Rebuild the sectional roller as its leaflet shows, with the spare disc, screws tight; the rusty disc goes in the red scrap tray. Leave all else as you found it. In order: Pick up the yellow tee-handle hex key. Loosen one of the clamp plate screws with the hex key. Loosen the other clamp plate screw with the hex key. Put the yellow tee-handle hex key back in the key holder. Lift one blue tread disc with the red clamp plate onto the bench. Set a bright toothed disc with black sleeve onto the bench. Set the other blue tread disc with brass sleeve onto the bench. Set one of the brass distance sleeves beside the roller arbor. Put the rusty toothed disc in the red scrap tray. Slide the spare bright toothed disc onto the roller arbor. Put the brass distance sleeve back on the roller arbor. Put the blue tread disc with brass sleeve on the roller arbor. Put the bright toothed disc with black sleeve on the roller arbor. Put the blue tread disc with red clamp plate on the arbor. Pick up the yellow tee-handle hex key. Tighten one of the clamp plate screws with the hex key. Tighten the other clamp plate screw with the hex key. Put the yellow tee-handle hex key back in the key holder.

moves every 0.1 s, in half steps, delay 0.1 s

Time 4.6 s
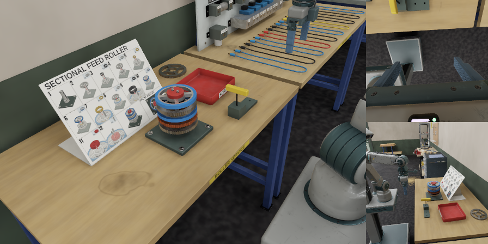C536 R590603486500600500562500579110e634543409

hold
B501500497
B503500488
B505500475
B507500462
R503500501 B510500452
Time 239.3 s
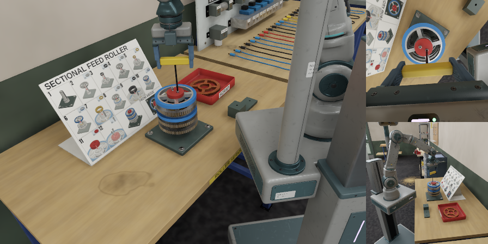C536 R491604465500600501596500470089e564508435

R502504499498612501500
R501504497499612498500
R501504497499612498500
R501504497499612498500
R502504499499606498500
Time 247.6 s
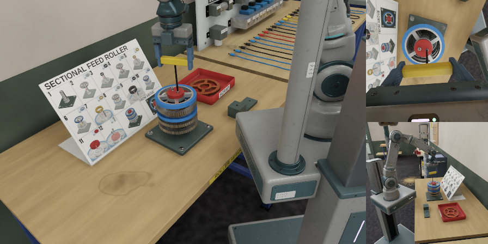C536 R491605465500600500593500464089e564508434

R499504498500520500500
R499504498500516500500
hold
hold
R499502498499494498500
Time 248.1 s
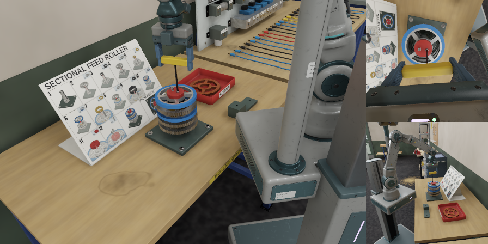C536 R491605465500600500591501459089e564508434

R499498498499482498500
R499484498500484500500
R499468498498486501500
R498472501498454501500
R496488505500414500500
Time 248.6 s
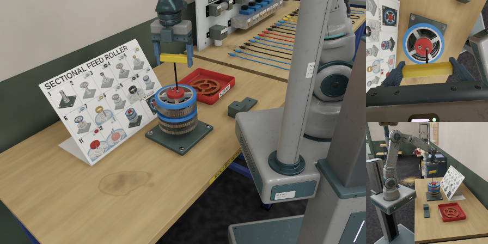C536 R490600464500600500596500474089e566508434

R496496505500394500500
R497496502500392500500
R497496502500392500500
R496496505500390500500
R494496506498390501500
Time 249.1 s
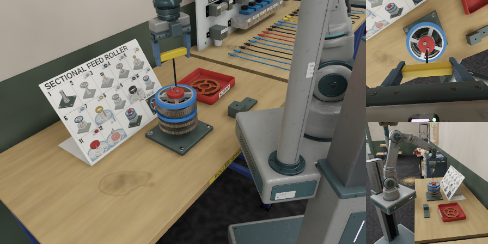C536 R489599465500600500575500566089e565508436

R495496503498392501500
R497496502500392500500
R497496502500390500500
R496496505500390500500e498500504
R496496505500390500500
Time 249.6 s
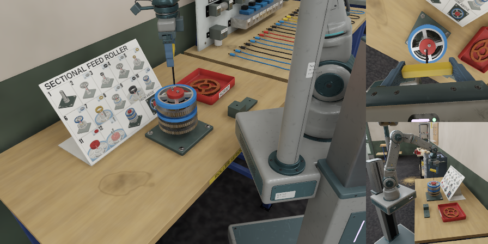C536 R488598467500600500482500598089e565508439

R495496503500390500500
R495496503498392501500
R496496505498392501500
R498496504500390500500
R497496502501390502500
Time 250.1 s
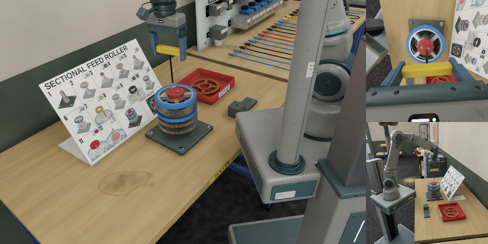C536 R487597468500600500406500535089e565509442

R497496502498398501500
R497496502498436501500
R498498501
hold
R502500499500500500500
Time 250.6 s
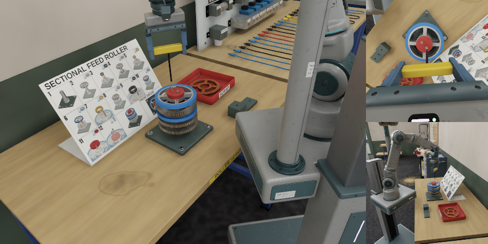C536 R486596468500600500403500477089e565509443

R501502502
R501512502
R501522502
R501524502
R501524502
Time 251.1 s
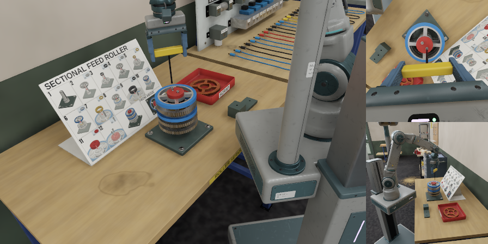C536 R486600468500600500403500477089e564509444

R503520501
R500516500
R502510499
hold
hold
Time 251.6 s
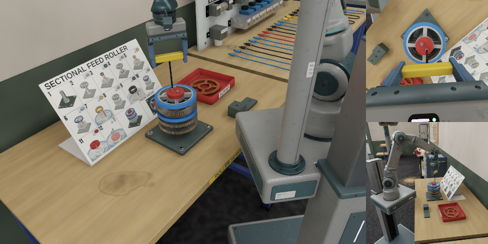C536 R486603469499600500403499477089e564510445

hold
R500504500501518497500
R500504500501540497500e494500490
R503504501500570500500
R503504501502596499500
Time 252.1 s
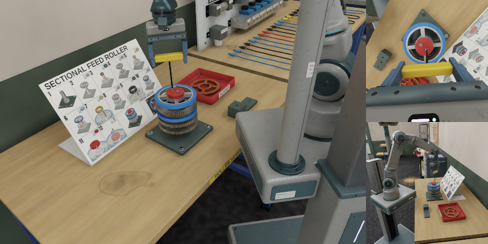C536 R486603468499600500400499506089e563510443

R503504501501610497500
R501504502501612497500
R503504501501612497500
R503504501502612499500
R503504501501612497500
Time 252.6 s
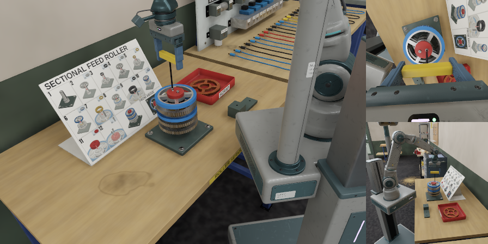C536 R486603468499600500463499593089e562509440

R503504501499612498500
R503504501499612498500
R502504499501612497500
R502504499501612497500e491502482
R502504499501612497500
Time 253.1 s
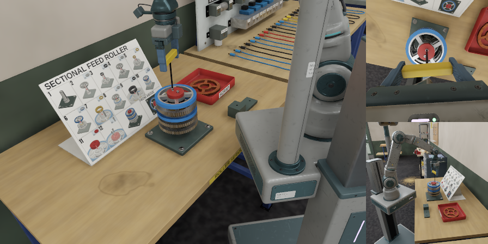C536 R486603469500600500553500585089e561510437

R502504499502612499500
R502504499500612500500
R502504499499612498500
R502504499499612498500
R502504499499612498500
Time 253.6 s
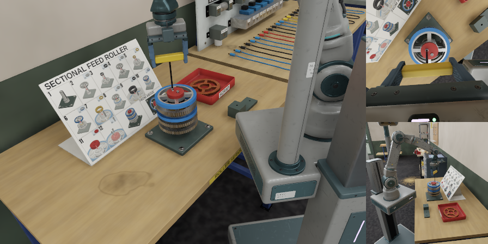C536 R486603468500600500599500486089e560510435

R502504499500612500500
R502504499501612497500
R500504500501612497500
R500504500499612498500
R502504499500606500500e491502482
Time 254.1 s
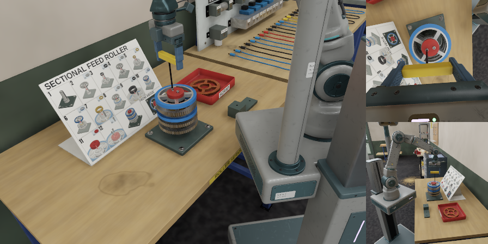C536 R486603469500600499539500408089e558510432

R502504499502566499500
R501504497502524499500
R500504500
hold
R500502500
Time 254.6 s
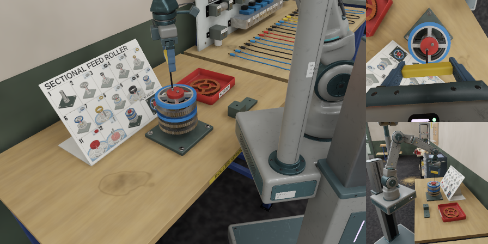C536 R486603468500600500520500402089e558510430

R500492500
R502482499500492500500
R502482499500454500500
R500492500500412500500
R500498500498394501500
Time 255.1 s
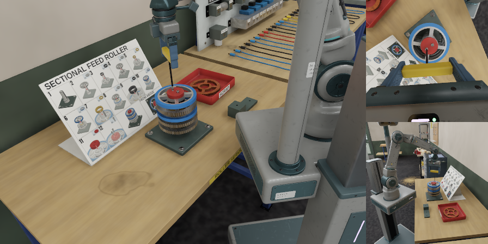C536 R486601468500600500552500414089e559510431

R500500500498390501500
R503500501500390500500
R500500500500390500500
R500500500500390500500
R501500502500390500500
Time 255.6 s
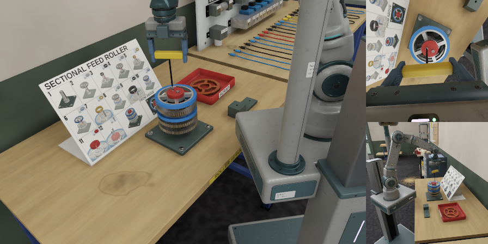C536 R486601468500600500600500501089e561509435

R503500501498390501500
R500500500498390501500
R500498500500390500500e500500504
R500498500500390500500
R500500500500390500500
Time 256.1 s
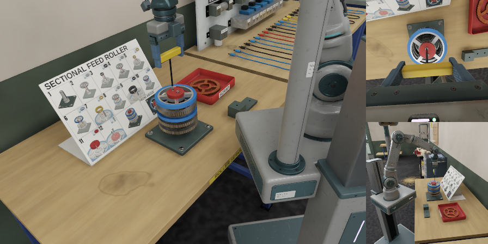C536 R487601468500600500550500587089e562509437

R501500502500390500500
R501500502500390500500
R500500500500390500500
R500500500498388501500
R500500500498388501500
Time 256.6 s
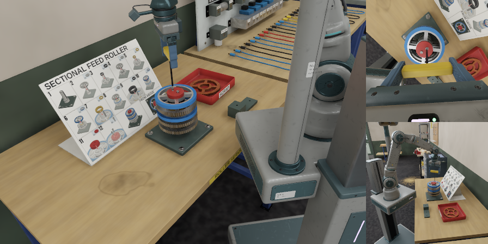C536 R487601469500600500450500587089e563509440

R500500500500390500500
R500500500500390500500e502500503
R500500500500390500500
R500500500498390501500
R500500500498390501500
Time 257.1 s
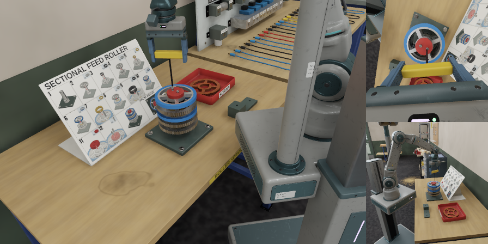C536 R486601469500600500400500501089e563509442

R500502500499392503500
R500504500501404502500
R500504500500424500500
R500502500500458500500
R500500500500486500500
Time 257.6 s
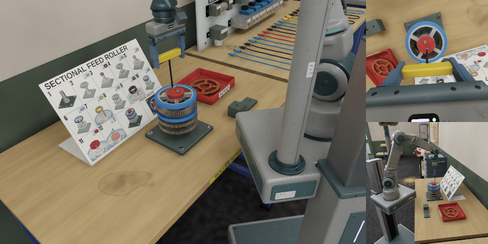C536 R486602469500600500427500432089e564510445

hold
hold
R500508500
R499514498500504500500
R500512500500528500500
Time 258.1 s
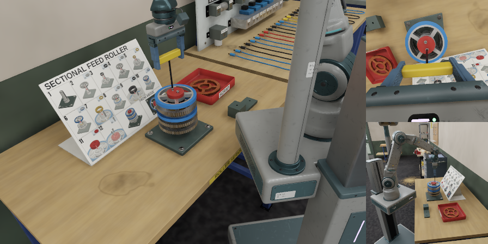C536 R486603468500600500427500432089e563510445

R500504500500558500500
R502504499500584500500
R502504499500602500500e494500483
R502504499500610500500
R500504500501612497500
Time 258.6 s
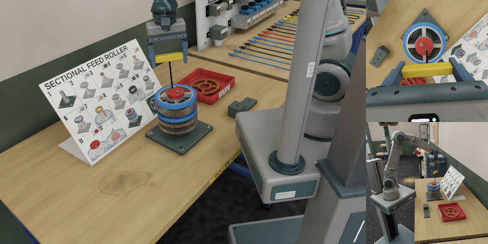C536 R486604468499600500400499503089e563510442

R501504502499612498500
R503504501499612498500
R502504499500612500500
R502504499502612499500
R502504499499612498500
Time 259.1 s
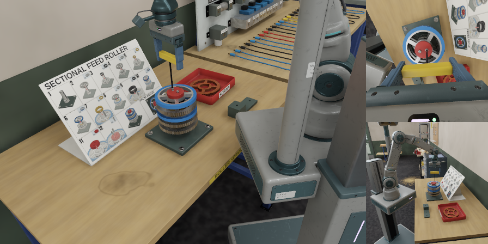C536 R486604468500600501462499592089e562510440

R502504499499612498500
R502504499499612498500
R502504499499612498500
R502504499499612498500e492500484
R502504499499612498500
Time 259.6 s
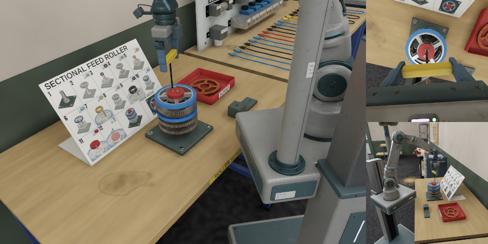C536 R486604469500600500552500585089e561510437

R501504497501612497500
R501504497499612498500
R502504499500612500500
R502504499500612500500
R502504499500612500500
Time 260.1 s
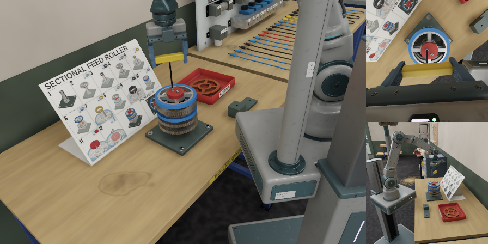C536 R486604468500600500600500498089e559510434

R501504497499612498500
R501504497499614498500
R501504497500614500500e491504482
R502504499500612500500
R500504500499604498500
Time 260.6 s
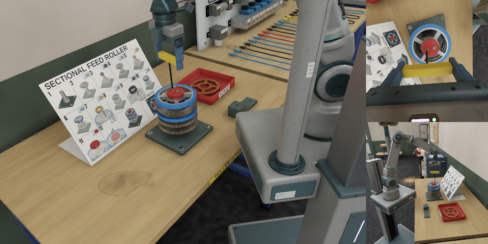C536 R486604468500600501548501412089e558510430

R500504500499566498500
hold
R502504499500504500500
hold
R502502499
R502492499
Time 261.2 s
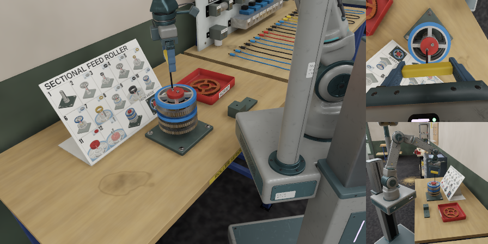C536 R486604468500600500521500402089e557510429

R502482499500494500500
R502482499500454500500
R500492500500412500500
R498500501498394501500
R500500500498390501500
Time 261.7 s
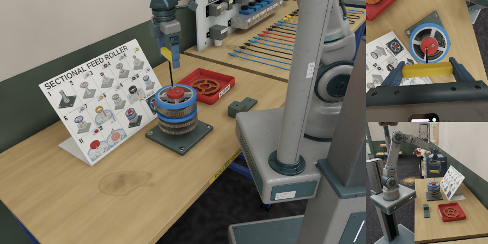C536 R486601468500600500561500421089e559510431

R502498499500390500500
R502498499500390500500
R500500500500390500500
R501500502500390500500e500500504
R501500502498390501500
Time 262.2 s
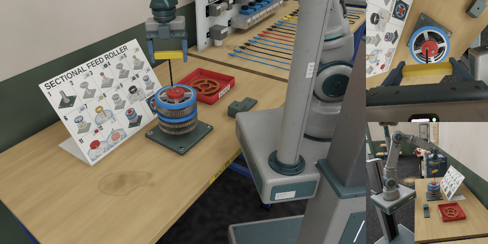C536 R486601468500600500599500512089e561509434

R500500500498390501500
R501500502500390500500
R501500502500390500500
R500500500500390500500
R500500500500390500500
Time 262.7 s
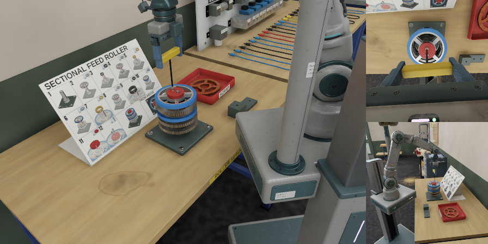C536 R487601468500600500540500592089e562509437

R500500500500388500500
R501498502500388500500
R501498502498390501500
R500500500498390501500e502500503
R500500500500390500500
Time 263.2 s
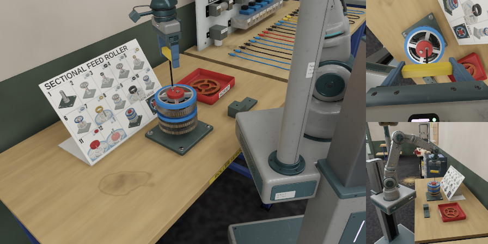C536 R487601469500600500440500580089e563509439

R499500498500390500500
R500500500500390500500
R500500500498390501500
R500500500498390501500
R500502500499392503500
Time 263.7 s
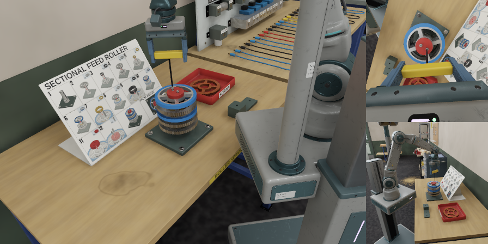C536 R486601468500600500401500489089e563510442

R500504500501404502500
R502504499500424500500
R500502500500458500500
R500500500500486500500
hold
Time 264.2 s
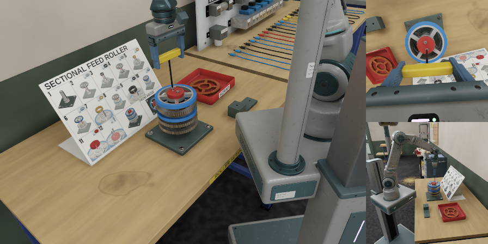C536 R486602468500600500428500430089e564510444

hold
R500508500
R500516500500504500500
R500512500500530500500
R500504500500562500500
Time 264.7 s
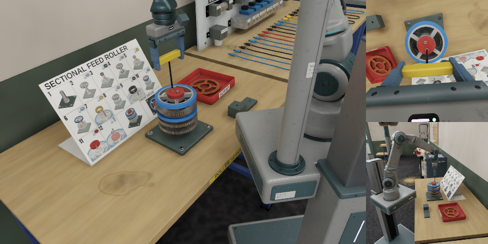C536 R486604468500600500426500433089e563510444

R501504502500588500500e493498485
R501504502500604500500
R502504499500610500500
R502504499500612500500
R502504499499612498500
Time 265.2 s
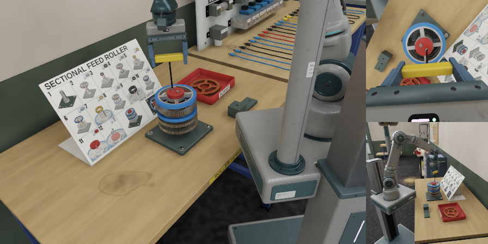C536 R486604468499600500401499514089e562509441

R500504500499612498500
R502504499499612498500
R502504499499612498500
R502504499501612497500
R502504499501612497500
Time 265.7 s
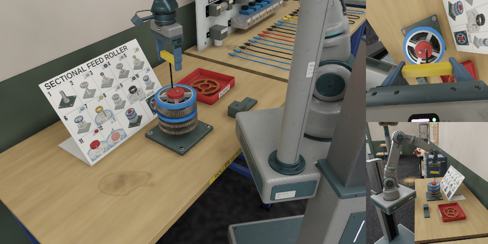C536 R486604469499600500463500593089e561510439

R502504499499612498500e492502484
R502504499500612500500
R502504499500612500500
R502504499499612498500
R502504499499612498500
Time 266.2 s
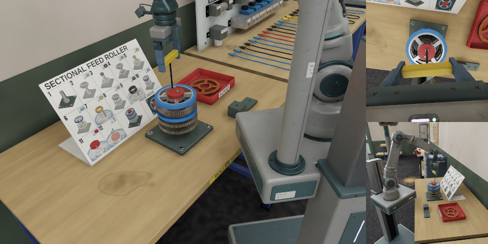C536 R486604468499600500561500579089e560510435

R501504497499612498500
R501504497500612500500
R502504499500612500500
R502504499499612498500
R500504500499612498500e489504483
